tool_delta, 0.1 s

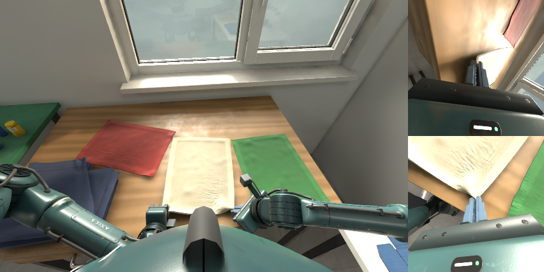R 101 562 217, -34 88 33, 69 0 72, 3. L -120 558 218, -1 67 74, -1 -74 67, 3. Base. Head 0 46. Camera 1349, 0 72 70, 100 0 0

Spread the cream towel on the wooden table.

R496498502500495500514 L500499500502500500506 B500500500
